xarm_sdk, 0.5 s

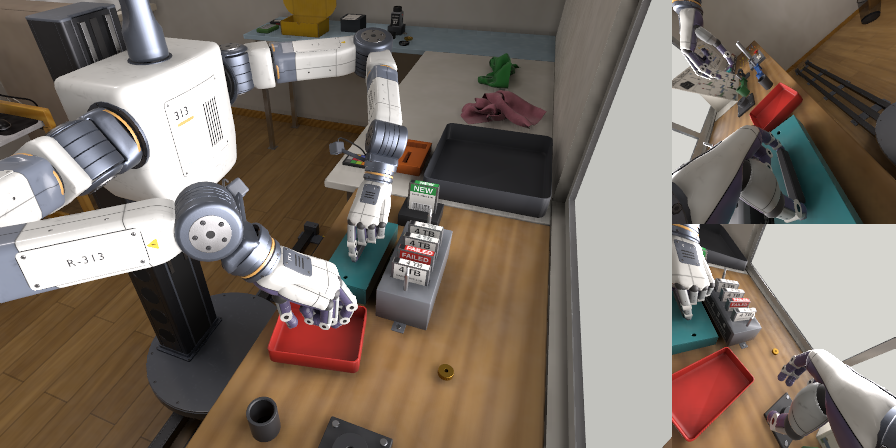R 501 -286 182, 0 0 -100, 88 47 0, 44, tips 15 18 124, 24 76 125, 6 76 125, -10 40 66, -21 39 60. L 466 21 61, 0 0 -100, 0 100 0, 53, tips 15 1 125, 16 -89 126, 6 -45 62, -10 -42 56, -22 -42 51. Base. Camera 692 -637 659, -31 72 -62, 93 37 -3
right.set_servo_cartesian([501.0, -285.6, 182.1, 180.0, 0.1, 117.9])
right.set_gripper_position(387)
right.move_thumb(14.7, 17.5, 124.4)
right.move_index(23.6, 75.9, 125.4)
right.move_middle(6.0, 76.5, 125.0)
right.move_ring(-9.8, 40.4, 65.8)
right.move_little(-21.2, 38.7, 59.5)
left.set_servo_cartesian([466.2, 21.3, 61.4, 179.9, 0.2, -179.8])
left.set_gripper_position(467)
left.move_thumb(14.7, 1.0, 125.1)
left.move_index(15.8, -88.6, 126.0)
left.move_middle(6.1, -45.0, 62.3)
left.move_ring(-10.0, -42.3, 56.3)
left.move_little(-21.9, -41.9, 51.2)
base.move(0.0, 0.0, 0.0)

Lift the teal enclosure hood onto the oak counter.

right.set_servo_cartesian([500.9, -285.6, 181.6, 180.0, 0.1, 117.9])
right.set_gripper_position(786)
right.move_thumb(14.6, -5.7, 124.5)
right.move_index(23.6, 98.7, 125.6)
right.move_middle(6.0, 99.0, 125.0)
right.move_ring(-9.9, 40.4, 65.4)
right.move_little(-21.0, 38.7, 59.7)
left.set_servo_cartesian([466.1, 21.3, 73.6, 179.8, 0.2, -179.8])
left.set_gripper_position(485)
left.move_thumb(14.6, 3.4, 125.0)
left.move_index(15.5, -90.8, 125.8)
left.move_middle(6.1, -45.0, 62.2)
left.move_ring(-10.5, -41.8, 56.7)
left.move_little(-21.4, -41.5, 51.2)
base.move(0.0, 0.2, 0.0)
